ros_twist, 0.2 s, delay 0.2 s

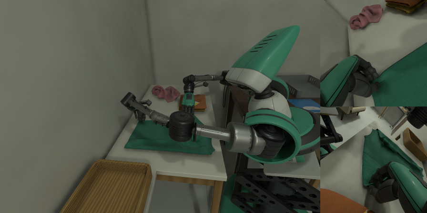R 488 -45 15, 0 0 -100, -35 94 0, 0, tips 16 43 121, 21 57 124, 4 58 124, -12 57 122, -27 59 110. L 740 129 16, -1 0 -100, -33 94 1, 10, tips 15 -35 124, 21 -60 126, 4 -59 126, -12 -57 122, -28 -60 110. Base. Camera 193 758 553, 48 -74 -48, -86 -50 -9

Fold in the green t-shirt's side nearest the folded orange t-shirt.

right_twist: {linear: {x: 0.000, y: 0.000, z: 0.000}, angular: {x: 0.00, y: 0.00, z: 0.00}}
right_gripper: {position: 0.000}
right_thumb: {thumb_x: 0.000, thumb_y: 0.000, thumb_z: 0.000}
right_index: {index_x: -0.004, index_y: -0.008, index_z: 0.002}
right_middle: {middle_x: 0.000, middle_y: -0.009, middle_z: 0.000}
right_ring: {ring_x: 0.000, ring_y: -0.010, ring_z: 0.000}
right_little: {little_x: 0.000, little_y: -0.010, little_z: 0.000}
left_twist: {linear: {x: 0.002, y: 0.004, z: 0.000}, angular: {x: 0.00, y: 0.00, z: 0.00}}
left_gripper: {position: 0.000}
left_thumb: {thumb_x: 0.000, thumb_y: -0.009, thumb_z: 0.003}
left_index: {index_x: 0.000, index_y: 0.018, index_z: 0.000}
left_middle: {middle_x: 0.000, middle_y: 0.019, middle_z: 0.001}
left_ring: {ring_x: 0.000, ring_y: 0.017, ring_z: 0.000}
left_little: {little_x: -0.001, little_y: 0.021, little_z: -0.005}
cmd_vel: {linear: {x: 0.000, y: 0.000}, angular: {z: 0.00}}
